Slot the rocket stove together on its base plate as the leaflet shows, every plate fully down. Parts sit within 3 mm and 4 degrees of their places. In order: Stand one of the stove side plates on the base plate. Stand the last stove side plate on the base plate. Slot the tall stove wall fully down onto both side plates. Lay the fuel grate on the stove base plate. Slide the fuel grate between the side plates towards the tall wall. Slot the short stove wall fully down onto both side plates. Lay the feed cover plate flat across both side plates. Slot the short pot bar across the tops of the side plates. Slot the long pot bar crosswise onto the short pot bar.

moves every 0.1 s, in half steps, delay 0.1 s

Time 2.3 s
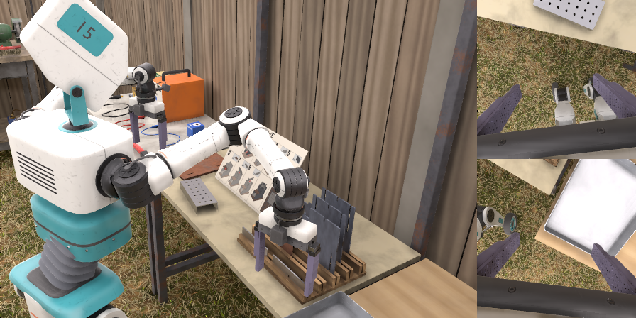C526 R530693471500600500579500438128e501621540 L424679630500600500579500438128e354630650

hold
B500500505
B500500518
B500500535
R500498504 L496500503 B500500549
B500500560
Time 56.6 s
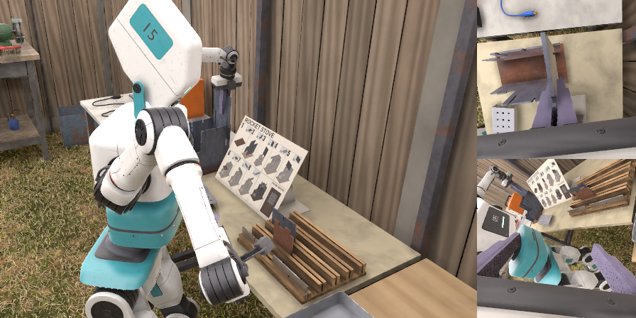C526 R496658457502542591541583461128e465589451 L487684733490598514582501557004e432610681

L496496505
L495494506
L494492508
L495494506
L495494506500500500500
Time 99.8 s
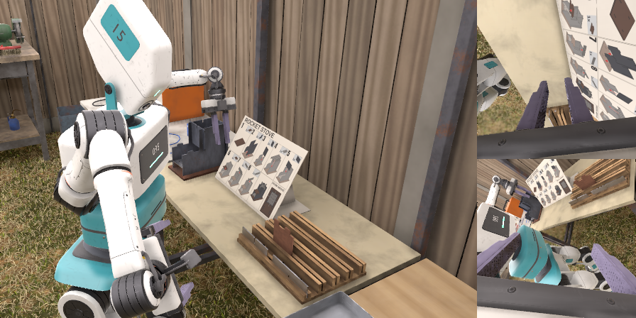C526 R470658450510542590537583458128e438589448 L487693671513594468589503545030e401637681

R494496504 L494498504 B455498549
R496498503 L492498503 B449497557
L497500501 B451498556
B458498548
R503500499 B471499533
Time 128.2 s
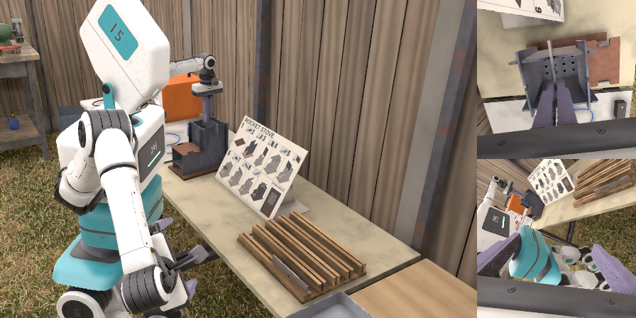C526 R471658452508542591538583459128e440589449 L470693731500600500418500443004e412631684

L498498499
L500496500
L500492500
L500474500
L501456498500500500510
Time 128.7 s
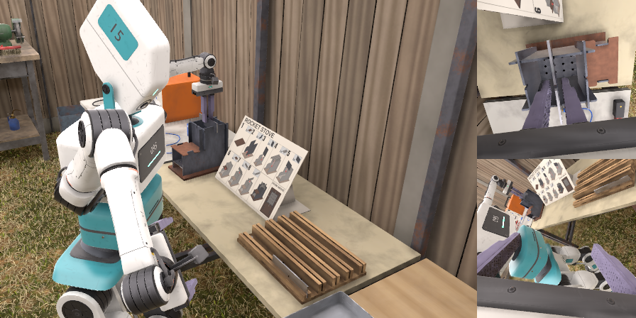C526 R471658452508542591538583459128e440589449 L470691731500600500417500444020e412631684

L506454487
L512462470
L520476443
L530490417
L535500404
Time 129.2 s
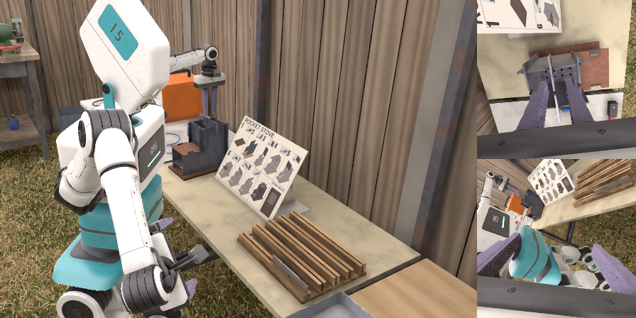C526 R471658452508542591538583459128e440589449 L475682719500600500417500444030e410628683

L536506400
L538512396
L538516396
L538520396
L535522397
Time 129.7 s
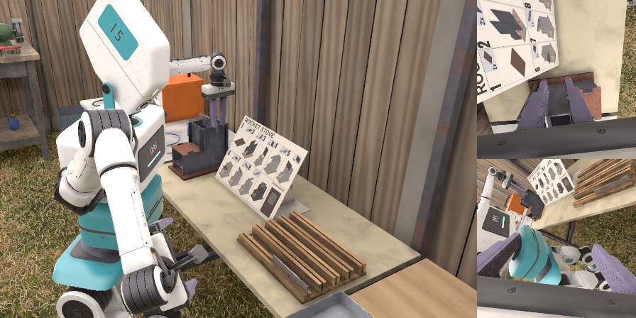C526 R471658452508542591538583459128e440589449 L485685691500600501417500443030e411628683

L535524397498502499500
L535526397
L535528399
L534528401
L532528400e571532509
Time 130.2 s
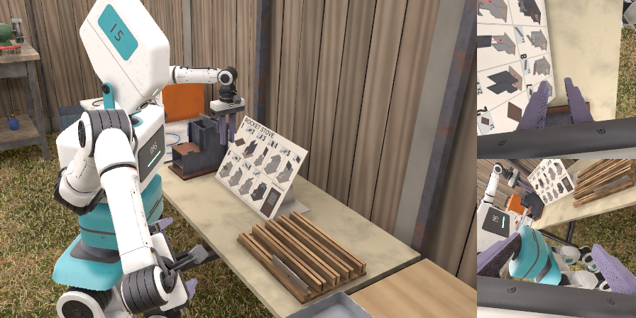C526 R471658452508542591538583459128e440589449 L494693664500600501417500444030e423631686

L535528399
L535526399498502499500
L535528399
L534528401
L534528401
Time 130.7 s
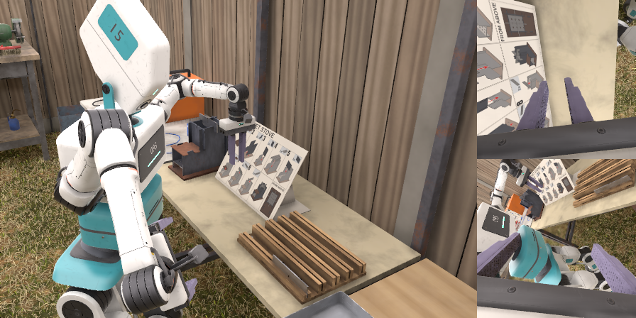C526 R471658452508542591538583459128e440589449 L504700636500600500416500445030e449644685

L535528399
L535528399500502500500
L535528399
L535528399e590542432
L535528399
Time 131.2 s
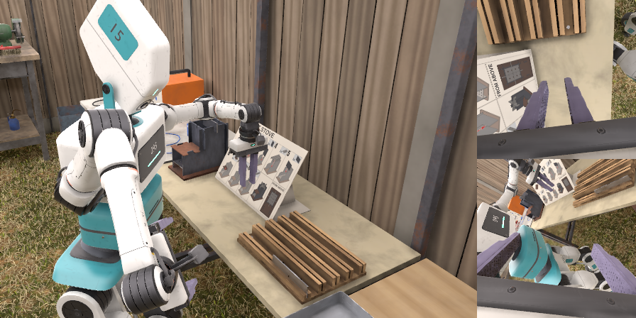C526 R471658452508542591538583459128e440589449 L514708608499600501416500446030e477659670

L535526399e572522428
L534526401498502499500e564512426
L534528401e559510422
L535528399
L535526399
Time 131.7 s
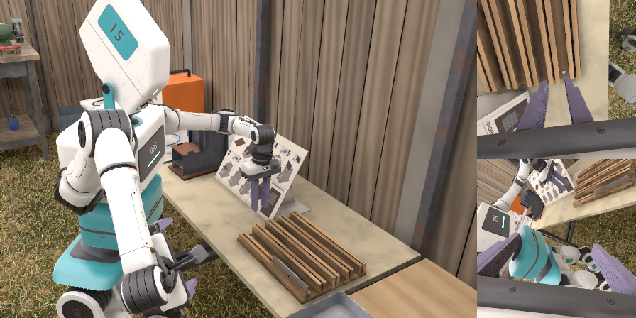C526 R471658452508542591538583459128e440589449 L523716581499600501416500446030e495664648

L534526401
L534528401498502499500
L535528399
L535528399
L534528401
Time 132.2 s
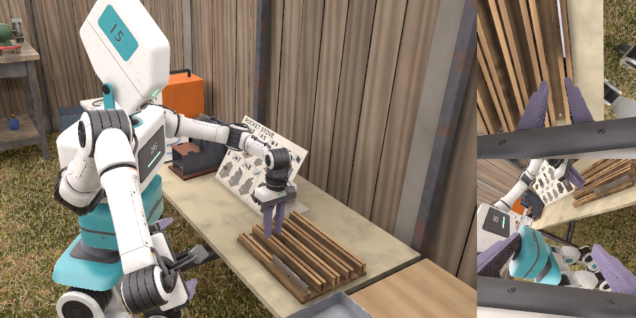C526 R471658452508542591538583459128e440589449 L533723553499600501415499447030e504667621

L535526404
L530522417
L525518434499502497500
L515510463
L505504489
